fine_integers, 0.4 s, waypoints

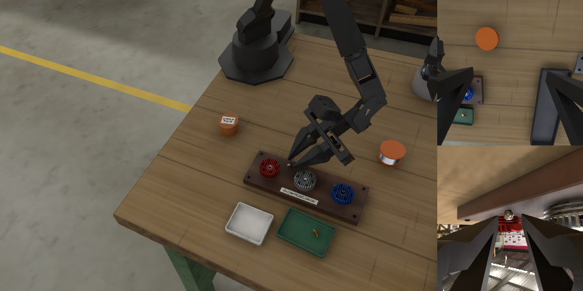R 379 -233 886, 63 -56 -53, 67 75 0, 21. L 285 11 1069, -6 -3 -100, 1 100 -3, 66. Camera 853 -95 1557, -52 -36 -78, -46 88 -10
37853,-23252,88585,7684,20211,-4274,2104,28484,1085,106879,-167,-30765,517,6600

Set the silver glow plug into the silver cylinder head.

37900,-23314,88278,7650,20156,-4259,2104,28474,1100,106893,-168,-30757,512,6600
